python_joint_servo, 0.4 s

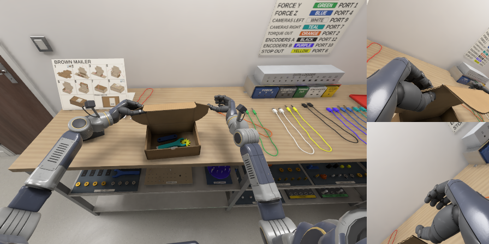R joints 40 24 -41 92 25 -22 72, 660 -198 1063, 71 69 -14, 70 -70 11, 48, tips 15 16 124, 21 78 125, 4 79 125, -12 79 122, -27 81 109. L joints 51 54 -68 74 118 -41 6, 618 121 1071, 2 -97 -25, -99 1 -12, 0, tips 15 -38 124, 19 -50 124, 4 -51 126, -13 -52 121, -29 -50 109. Torso joints 609. Base. Head -5 44. Camera 115 -8 1474, 71 -6 -70, -9 -100 0
right.servo_j([0.689, 0.418, -0.709, 1.598, 0.431, -0.387, 1.255])
right.gripper.move(0.048)
right.move_thumb(0.015, 0.016, 0.124)
right.move_index(0.021, 0.078, 0.125)
right.move_middle(0.004, 0.079, 0.125)
right.move_ring(-0.012, 0.079, 0.122)
right.move_little(-0.027, 0.081, 0.109)
left.servo_j([0.891, 0.935, -1.183, 1.293, 2.068, -0.722, 0.103])
left.gripper.move(0.000)
left.move_thumb(0.015, -0.038, 0.124)
left.move_index(0.019, -0.050, 0.124)
left.move_middle(0.004, -0.051, 0.126)
left.move_ring(-0.013, -0.052, 0.121)
left.move_little(-0.029, -0.050, 0.109)
torso.move(0.609)
base.move(0.000, 0.000, 0.000)
head.move(-0.088, 0.769)

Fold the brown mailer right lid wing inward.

right.servo_j([0.357, 0.217, -0.397, 1.733, -0.165, -0.403, 1.659])
right.move_thumb(0.015, 0.015, 0.124)
left.servo_j([0.891, 0.936, -1.188, 1.286, 2.065, -0.725, 0.110])
left.move_thumb(0.018, -0.074, 0.105)
left.move_index(0.020, -0.037, 0.118)
left.move_middle(0.005, -0.036, 0.117)
left.move_ring(-0.012, -0.049, 0.120)
left.move_little(-0.028, -0.048, 0.108)
head.move(-0.090, 0.769)
